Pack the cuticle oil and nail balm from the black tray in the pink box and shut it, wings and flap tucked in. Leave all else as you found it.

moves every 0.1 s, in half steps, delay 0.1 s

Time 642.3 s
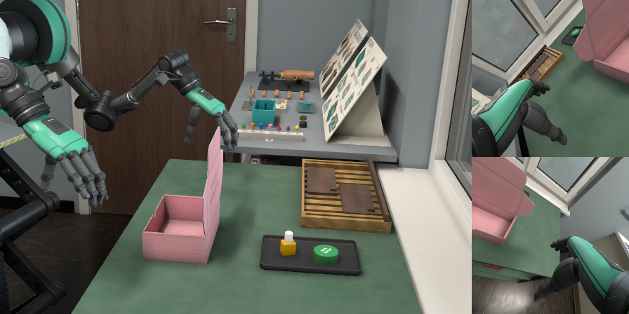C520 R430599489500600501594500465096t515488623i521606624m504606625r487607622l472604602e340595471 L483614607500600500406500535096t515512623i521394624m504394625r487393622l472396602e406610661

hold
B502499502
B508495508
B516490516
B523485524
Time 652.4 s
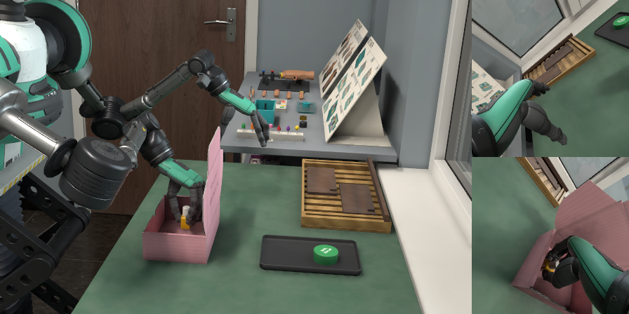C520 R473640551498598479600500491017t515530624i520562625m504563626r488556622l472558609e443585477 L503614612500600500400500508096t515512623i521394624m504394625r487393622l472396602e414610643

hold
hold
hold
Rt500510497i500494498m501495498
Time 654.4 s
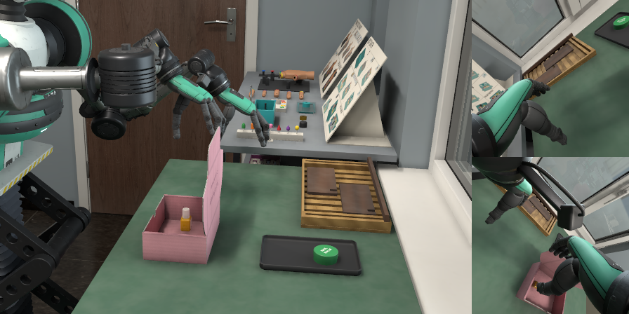C520 R479597575498599483600501494073t515503624i521591625m504591625r488591622l473589609e454550498 L503614612500600500400500508096t515512623i521394624m504394625r487393622l472396602e414610643

R602480467506496500500e499496464
R601496449e499502460
R596506439504498498500e499510456
R589520432504498498500e499528452
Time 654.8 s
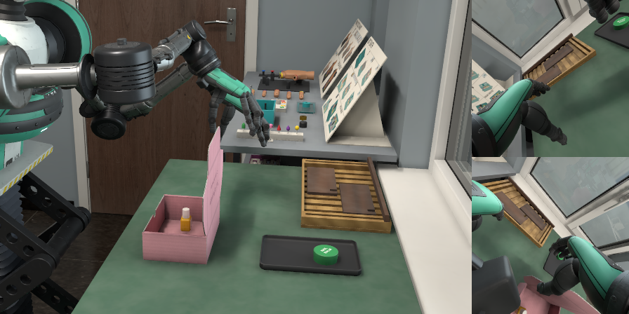C520 R503594566499599487600501498073t515503624i521591625m504591625r488591622l473589609e453548490 L503614612500600500400500508096t515512623i521394624m504394625r487393622l472396602e414610643

R585526428506496498500e497528452
R581534424508494499500
R577538422508494499500
R571546423508494499500
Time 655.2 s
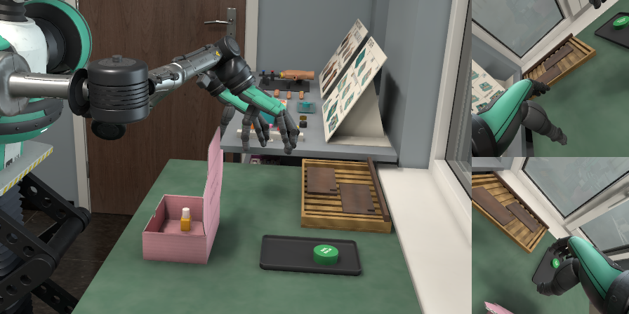C520 R519600553499600491600501501073t515503624i521591625m504591625r488591622l473589609e452552483 L503614612500600500400500508096t515512623i521394624m504394625r487393622l472396602e414610643

R567552423510492497500
R563558421508492497500
R561560420506494500500e488526473
R557566422506496500500e491526483
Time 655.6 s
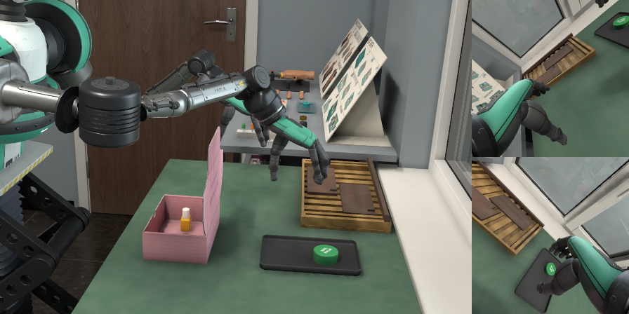C520 R535613535499600498600501507073t515503624i521591625m504591625r488591622l473589609e450560473 L503614612500600500400500508096t515512623i521394624m504394625r487393622l472396602e414610643

R551570426
R545576427502500498500
R539570433502498498500
R523546456
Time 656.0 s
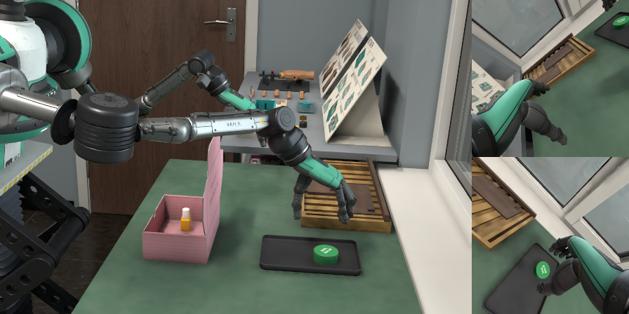C520 R544626522500600500600500508073t515503624i521591625m504591625r488591622l473589609e449565473 L503614612500600500400500508096t515512623i521394624m504394625r487393622l472396602e414610643

R507518483
hold
hold
R500526502t500507500i500494500m500495500r500496500l499497500
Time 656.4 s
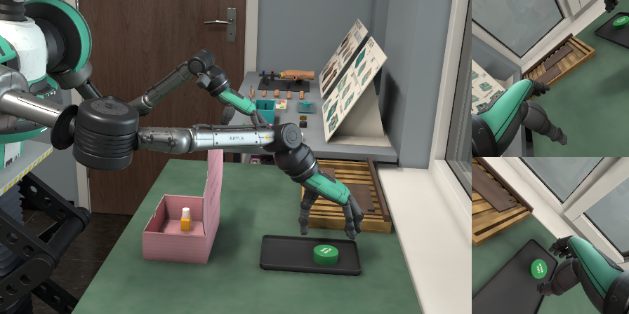C520 R546629519500600500600500509073t515503624i521591625m504591625r488591622l473589609e448567474 L503614612500600500400500508096t515512623i521394624m504394625r487393622l472396602e414610643

R502550502l499497500
R502554502t500506500i500494500m500495500r500496500l499498500
R502544502t500505500i500494500m500495500r500496500l499502499
R500532502t500505500i500494500m500495500r500496500l499503498
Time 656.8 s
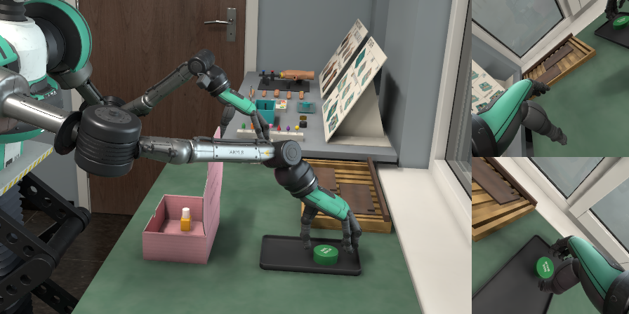C520 R546639519500600500600500509060t515509624i521584625m504585625r488587622l473582611e448571477 L503614612500600500400500508096t515512623i521394624m504394625r487393622l472396602e414610643

R500520500t500504500i500495500m500495500r500495500l499505498
R498510498t500504500i500495500m500495500r500495500l499508498
Rt500504500i501495500m500495500r500495500
R500500500t500504500i501495500m500495500r500495500
